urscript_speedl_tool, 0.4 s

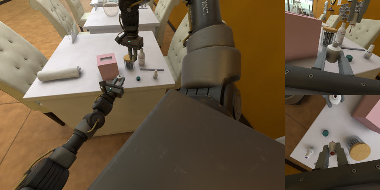R -54 370 577, 0 100 1, -88 0 47, 18. L -133 463 499, 30 0 95, 95 0 -30, 28. Camera 526, 0 78 63, 100 0 0

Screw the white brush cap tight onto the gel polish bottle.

speedl(in_tool([0.220, 0.073, -0.032, -0.01, 0.01, -0.73]), a=5) # right
rq_move(255) # right
speedl(in_tool([0.000, 0.000, 0.000, 0.00, 0.00, 0.00]), a=5) # left
rq_move(255) # left
